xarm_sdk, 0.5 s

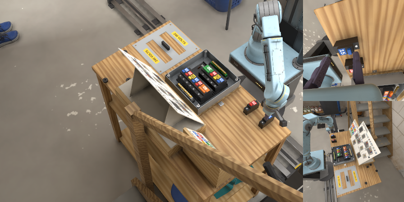R 406 361 98, 1 0 -100, 100 0 1, 54. Base. Camera 1255 812 1613, -27 -47 -84, -81 59 -6
arm.set_servo_cartesian([405.9, 361.4, 98.1, 179.7, -0.3, 89.8])
arm.set_gripper_position(643)
base.move(0.0, 0.0, 0.0)

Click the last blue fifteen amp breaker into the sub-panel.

arm.set_servo_cartesian([407.5, 352.9, 70.2, 179.7, -0.3, 90.4])
base.move(0.0, 0.1, 0.0)
